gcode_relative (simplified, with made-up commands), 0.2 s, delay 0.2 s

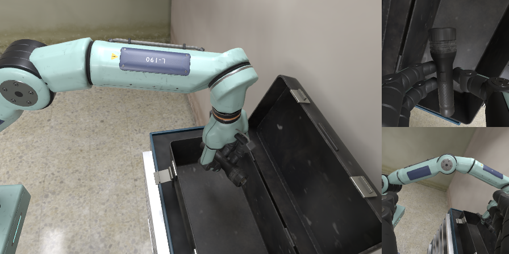R 367 -157 461, 0 98 -19, 95 6 31, 152, tips 0 -92 177, 15 90 178, -15 90 178. L 748 180 191, 13 -1 -99, -83 -55 -10, 20, tips 0 21 176, 15 -21 177, -15 -22 177. Camera 576 -213 794, 13 64 -76, 99 -10 8

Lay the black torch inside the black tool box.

T2 G91 G1 X0.3 Y-1.5 Z-1.8 A0.0 B-0.1 C-0.4 S5.8
